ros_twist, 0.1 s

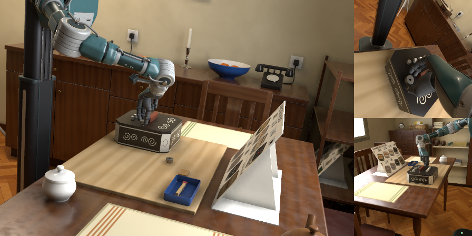R 482 -87 882, 0 0 -100, -74 67 0, 30, tips 15 25 125, 23 70 126, 6 69 125, -10 40 66, -21 39 60. Base. Camera 1114 -1374 1321, -35 89 -28, 91 40 13

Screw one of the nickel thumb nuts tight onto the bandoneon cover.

twist: {linear: {x: -0.011, y: 0.000, z: -0.008}, angular: {x: 0.03, y: 0.01, z: 2.16}}
gripper: {position: 0.024}
thumb: {thumb_x: 0.001, thumb_y: 0.049, thumb_z: 0.000}
index: {index_x: -0.002, index_y: -0.057, index_z: 0.000}
middle: {middle_x: 0.000, middle_y: -0.043, middle_z: -0.001}
ring: {ring_x: 0.000, ring_y: 0.000, ring_z: 0.000}
little: {little_x: 0.000, little_y: 0.000, little_z: 0.000}
cmd_vel: {linear: {x: 0.000, y: 0.000}, angular: {z: 0.00}}
